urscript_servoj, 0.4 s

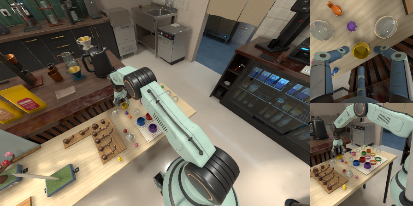R joints -7 59 58 -1 56 -19, 639 82 62, 0 -1 -100, 90 45 0, 68, tips 0 -42 146, 37 21 146, -36 21 146. Torso joints 289. Base. Camera 35 169 754, 52 -34 -78, -54 -84 0
servoj([-0.1258, 1.0307, 1.0095, -0.0249, 0.9826, -0.3235])
rq_move(133)
set_thumb([0.000, -0.042, 0.146])
set_index([0.037, 0.021, 0.146])
set_middle([-0.036, 0.021, 0.146])
set_torso([0.289])
set_base([0.000, 0.000, 0.0000])

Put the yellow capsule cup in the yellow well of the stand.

servoj([-0.1256, 1.0739, 0.9986, -0.0256, 0.9485, -0.3226])
rq_move(157)
set_thumb([0.000, -0.034, 0.146])
set_index([0.031, 0.018, 0.146])
set_middle([-0.030, 0.017, 0.147])
